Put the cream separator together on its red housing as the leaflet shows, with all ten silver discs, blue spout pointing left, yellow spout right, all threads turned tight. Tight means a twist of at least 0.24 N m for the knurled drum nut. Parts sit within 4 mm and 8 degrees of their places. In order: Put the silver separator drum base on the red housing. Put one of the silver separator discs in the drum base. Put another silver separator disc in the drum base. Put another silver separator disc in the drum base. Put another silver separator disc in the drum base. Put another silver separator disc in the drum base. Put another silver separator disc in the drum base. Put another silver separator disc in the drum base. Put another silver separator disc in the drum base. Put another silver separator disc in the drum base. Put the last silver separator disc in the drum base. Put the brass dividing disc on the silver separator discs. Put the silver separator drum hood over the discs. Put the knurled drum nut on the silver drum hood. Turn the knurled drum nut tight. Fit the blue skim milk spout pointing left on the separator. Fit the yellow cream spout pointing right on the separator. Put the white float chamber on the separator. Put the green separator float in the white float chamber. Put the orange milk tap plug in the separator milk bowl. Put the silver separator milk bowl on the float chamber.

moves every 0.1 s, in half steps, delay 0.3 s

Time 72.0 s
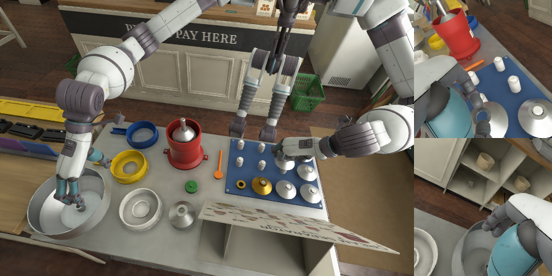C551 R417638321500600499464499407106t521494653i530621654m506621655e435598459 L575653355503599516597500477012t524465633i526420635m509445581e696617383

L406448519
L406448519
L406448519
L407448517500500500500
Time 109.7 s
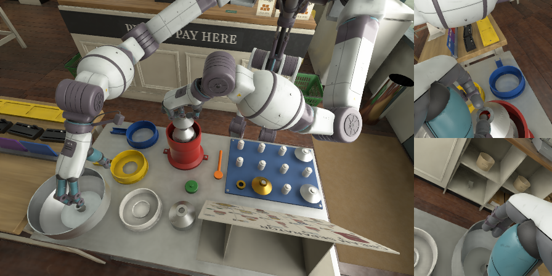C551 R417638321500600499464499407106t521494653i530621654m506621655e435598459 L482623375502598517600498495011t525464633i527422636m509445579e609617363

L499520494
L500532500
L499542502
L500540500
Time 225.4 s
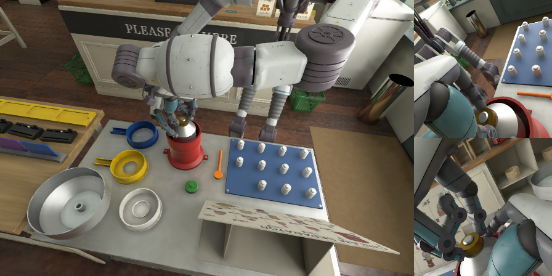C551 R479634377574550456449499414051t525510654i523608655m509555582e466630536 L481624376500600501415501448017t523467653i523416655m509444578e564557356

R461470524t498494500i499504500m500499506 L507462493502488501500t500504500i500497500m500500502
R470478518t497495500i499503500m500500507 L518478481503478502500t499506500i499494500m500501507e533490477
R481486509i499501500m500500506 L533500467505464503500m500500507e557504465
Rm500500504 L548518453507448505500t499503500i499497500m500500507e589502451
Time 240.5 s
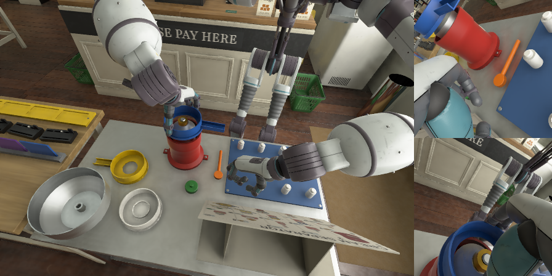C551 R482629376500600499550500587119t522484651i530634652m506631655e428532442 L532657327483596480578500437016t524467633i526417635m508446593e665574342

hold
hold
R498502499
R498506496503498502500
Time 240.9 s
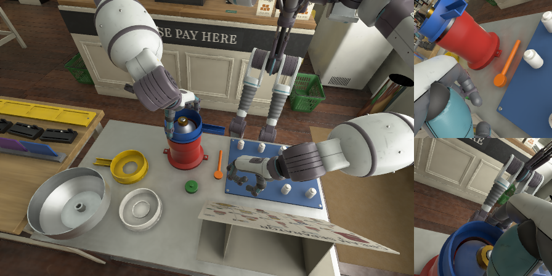C551 R482629376500600500550500587119t522484651i530634652m506631655e428533441 L532657327483596480578500437016t524467633i526417635m508446593e665574342

R498510496503496502500e510494483
R500510497t497513502i498480505e508496486
R500508500e503504492
R502510501
R500508500
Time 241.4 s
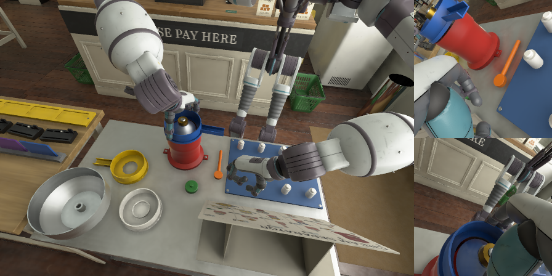C551 R481631375499600501548499588119t522484651i530634652m506631655e429532439 L532657327483596479578500437016t524467633i526417635m508446593e665574342

R500510500
R500510500
R500500500
Rm502487501
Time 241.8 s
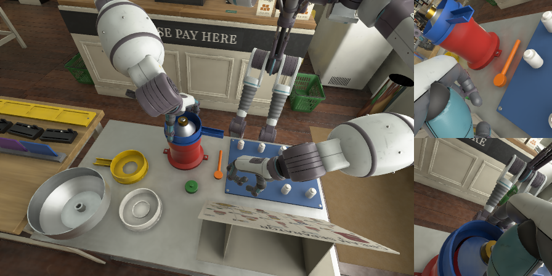C551 R481633376499600501548500588119t522484651i530632652m506631655e429534439 L532657327483596479578500437016t524467633i526417635m508446593e665574341

hold
hold
hold
hold
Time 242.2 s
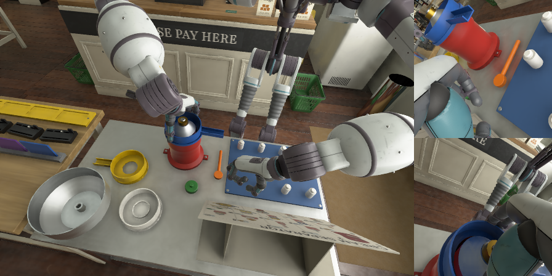C551 R481633376499600501548500588119t522484651i530633652m506631655e429534439 L532657327483596480578500437016t524467633i526417635m508446593e665574341

Rt497512502i499482505m501488502
R500500500502500501500t499506501i499492503m501494501
Rt501500500i499500500m500500499
Rt500499500i500499500
Rt500499500i500501499m500501499
Ri500500499
Rt500501500i500501499m500502499
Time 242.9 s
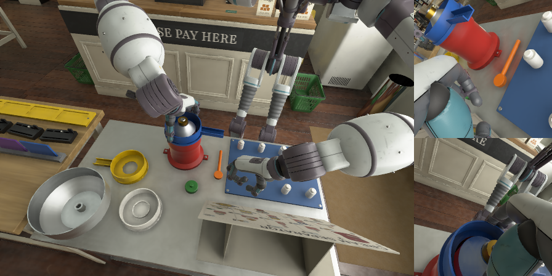C551 R481633376499600501548500588119t522482650i530635651m506632654e429534438 L532657327483596480578500437016t524467633i526417635m508446593e665574341

Rt500498499i500504497m500505497
Rt499491495i500508495m500509494
Ri500510494m500510494
Rt501493495i500510493m500510493
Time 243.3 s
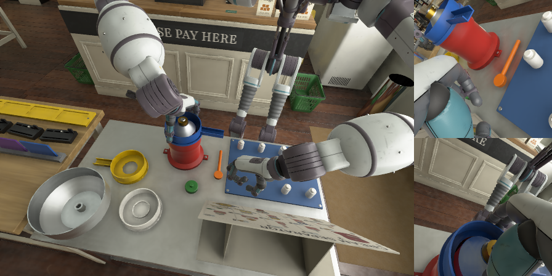C551 R481633376499600501548500588119t522481650i530635650m506634653e429534438 L532657327483596480578500437016t524467633i526417635m508446593e665574341

Rt500496497m500505496
Rt497499498i500502498
Rt499500499m500499501
Ri500498501m500498501
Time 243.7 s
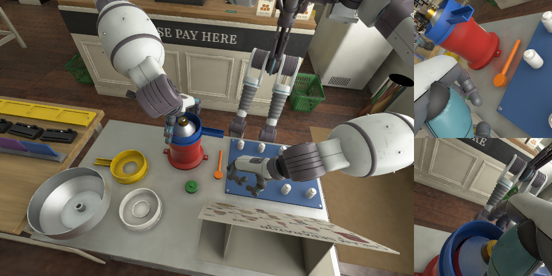C551 R481633376499600501548499588119t522472644i530647643m506646645e429534438 L532657327483596480578500437016t524467633i526417635m508446593e665574341

R500494500i500497502
R500484500i500497502
R500460500
R500436500i500499501
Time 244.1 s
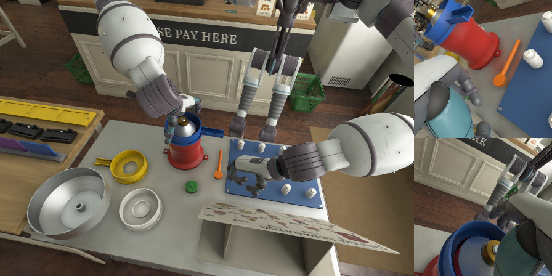C551 R481633376499600501548499588119t521471643i530647642m506645645e429534439 L532657327483596480578500437016t524467633i526417635m508446593e665574341

R491430496500504500500
R476442493500510500500
R448464483501514498500e492482521
R419484472501516498500
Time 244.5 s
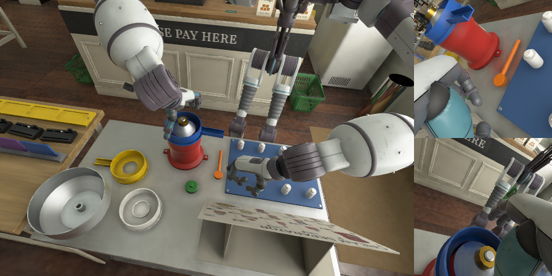C551 R481621375499600501549500587119t521472643i530644644m506645645e428529442 L532657327483596480578500437016t524467633i526417635m508446593e665574341

R403496468500518500500
R398504467500520500500
R400510465500518500500
R403520468499518502500
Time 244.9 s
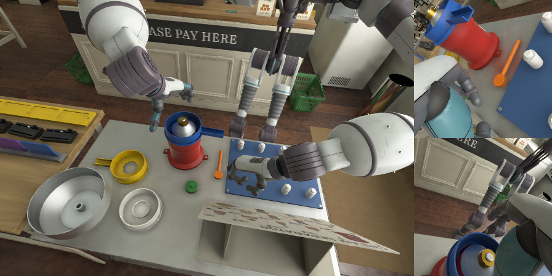C551 R465616370500600501559499581119t521472643i530644644m506645645e426528445 L532657327483596480578500437016t524467633i526417635m508446593e665574342

R413542470499520502500
R425566474499522502500e507530480
R439586479498520503500
R450594481498520503500
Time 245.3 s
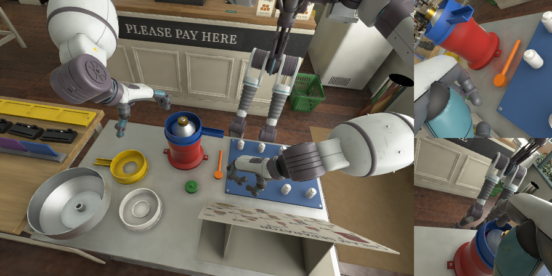C551 R447619365501600501569498573119t521472643i530644644m506645645e426533444 L532657327483596479578500437016t524467633i526417635m508446593e665574341

R458600487499520502500
R459602488497520500500
R465600490496518502500
R471598492498516503500
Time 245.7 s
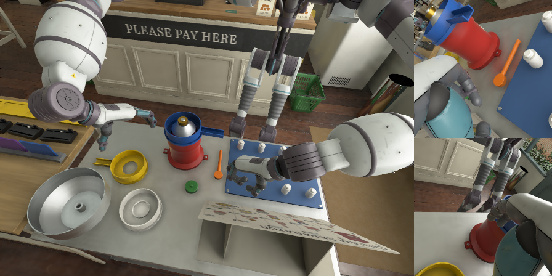C551 R433640360501600502580498560119t521472643i530644644m506645645e428543439 L532657327483596479578500437016t524467633i526417635m508446593e665574341

R483582493499510502500
R493560495499506502500e513530485
R501534498e506512492
R502514501
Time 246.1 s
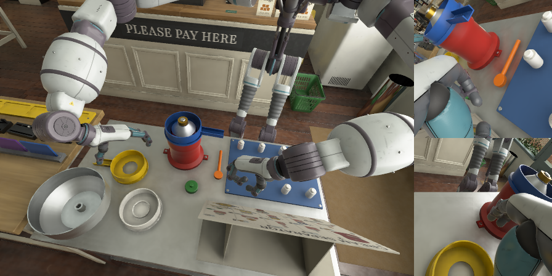C551 R427658359501600501586499550119t521472643i530644644m506645645e432556434 L532657327483596479578500437016t524467633i526417635m508446593e665574341

hold
hold
hold
hold
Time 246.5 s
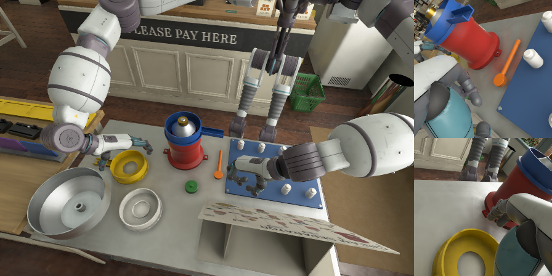C551 R427664358500600500587499549119t521472643i530644644m506645645e433558433 L532657327483596480578500437016t524467633i526417635m508446593e665574341

R498514499
R498528499
R500534500498500499500
R500530500
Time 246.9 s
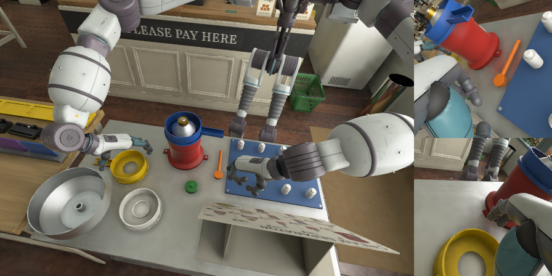C551 R426665358500600500587500549119t521472643i530644644m506645645e433558433 L532657327483596480578500437016t524467633i526417635m508446593e665574341

R500522500
R500516500
hold
R500502500
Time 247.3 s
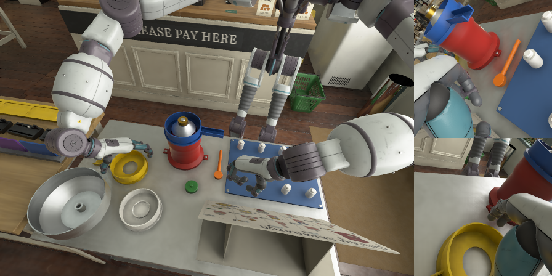C551 R426671358501600500587499549119t521472643i530644644m506645645e435563431 L532657327483596480578500437016t524467633i526417635m508446593e665574341

hold
hold
Rt500502501i500499501m500499501
Rt500505503i500495503m500495503
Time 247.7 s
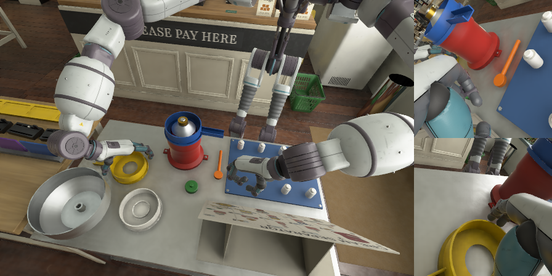C551 R426672358501600500587499549119t521472643i530644644m506645645e435563431 L532657327483596480578500437016t524467633i526417635m508446593e665574341

Ri500495504m500495504
Ri500495503m500495503
Ri500495503m500496503
Rt501501501i500494503m500495503
Rt500502501i500496503m500496503
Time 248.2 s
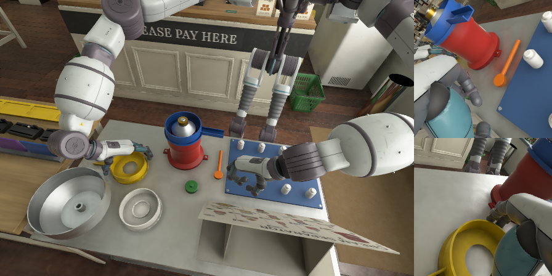C551 R426672358501600500587499549119t521476646i530639648m506640649e435563431 L532657327483596480578500437016t524467633i526417635m508446593e665574341

Rt500503502i500496503m500495503
Rt500504503i500501500m500495503
Rt500504503i500500499m500495502
Rt500500499i500500499m500494501
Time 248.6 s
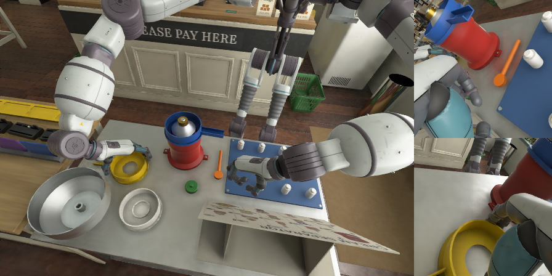C551 R426672358501600500587499549119t521479647i530635651m506634653e435563431 L532657327483596480578500437016t524467633i526417635m508446593e665574341

Ri500500499m500495500
Ri500500499m500495500
Rt500508503i500493503m500500501
Rt500516506i500488504m500498501
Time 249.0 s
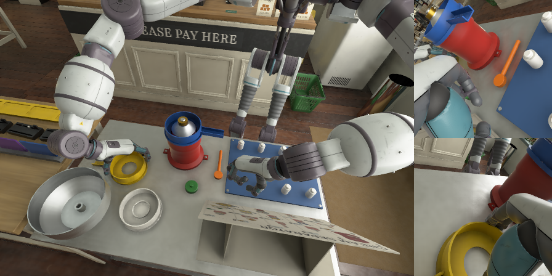C551 R426672359501600500587499549119t521477647i530634652m506627654e435563431 L532657327483596480578500437016t524467633i526417635m508446593e665574341

Rt500523507i500484505m500494501
Rt500524505i499484504m500492500
Rt500523505
Rt500520504m500490501
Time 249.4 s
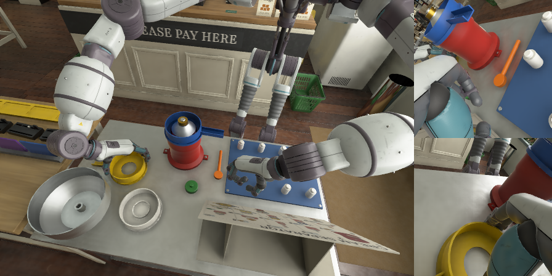C551 R426672358501600500587500549119t521481649i530632653m506628655e435563431 L532657327483596480578500437016t524467633i526417635m508446593e665574341

Ri499483505m500488501
hold
R502504501
R502494501
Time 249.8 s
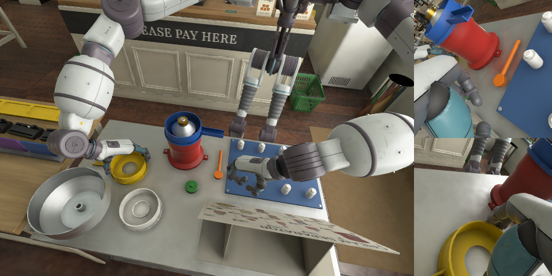C551 R426672358500600499587500549119t522483650i530634652m505630654e435563431 L532657327483596480578500437016t524467633i526417635m508446593e665574341

R503478502
R506452502t498517503
R512432504
R520414507500500500500
R527404510e474436536
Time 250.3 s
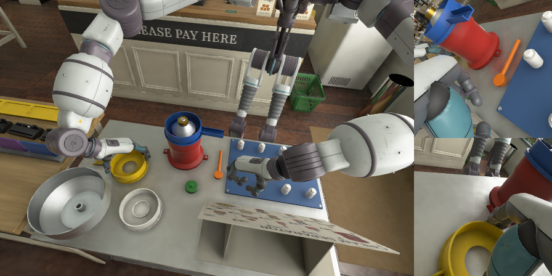C551 R427665358500600499587500549119t522483650i530634652m505631654e433559433 L532657327483596480578500437016t524467633i526417635m508446593e665574341

R530400509e478434534
R530400509e481442533
R532402510e484448533
R532402510t497517503m502487502e487450532
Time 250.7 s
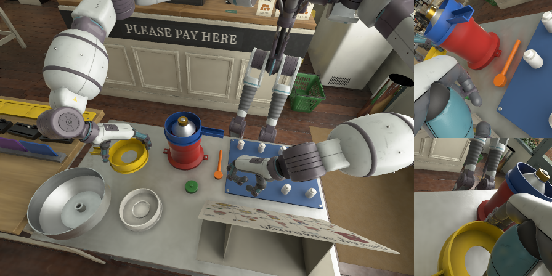C551 R433644360500600499587501549119t522483650i530634652m505631654e428546441 L532657327483596480578500437016t524467633i526417635m508446593e665574341

R535402510e490450532
R540406513
R553418518
R567430523
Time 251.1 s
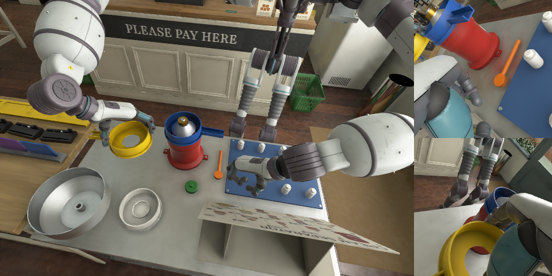C551 R439626362500600499587501549119t521483650i530634652m506631655e424535448 L532657327483596480578500437016t524467633i526417635m508446593e665574341

R582456529500500500500
R593480532
R599496534t497516502m501486501e496490517
R597500532e497492510
